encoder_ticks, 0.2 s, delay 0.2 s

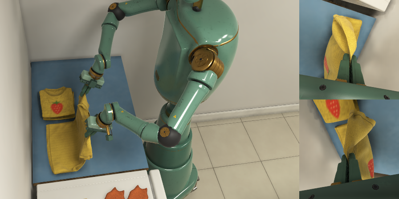R joints 64 24 -99 91 52 -66 16, 494 -60 229, 49 16 -86, -87 8 -48, 3. L joints 47 43 -75 97 51 -64 -7, 496 195 228, 50 -14 -86, 87 8 49, 3. Torso joints 568. Base. Camera 578 1247 1620, -22 -65 -73, -97 21 10
2778,2323,919,3079,2639,1300,2235,3,2581,2536,1190,3154,2631,1315,1968,3,568,0,0,2048

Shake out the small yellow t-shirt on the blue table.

2683,2330,897,3108,2528,1293,2313,5,2478,2550,1172,3181,2504,1358,2027,0,568,0,0,2048
